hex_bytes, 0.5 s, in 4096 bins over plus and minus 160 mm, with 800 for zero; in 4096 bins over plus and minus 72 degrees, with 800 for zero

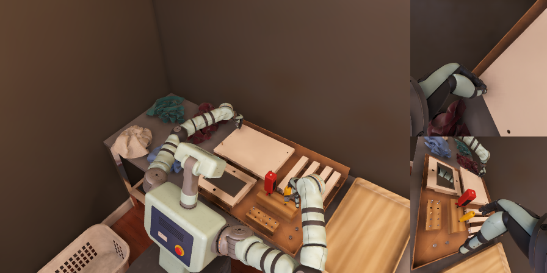R 249 1071 754, 0 100 -1, -7 1 100, 81, tips 13 -10 103, 18 89 104, 3 90 105. L 79 1280 1403, 0 100 0, -66 -1 -75, 0, tips 13 -35 104, 18 -42 105, 3 -41 106. Base. Camera 1373, -6 69 72, 100 9 0

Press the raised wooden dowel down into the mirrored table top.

8008008008008008000008008008008008008008008008008037FC804800800800FF88008008008067FD80C80680D7FA800800800
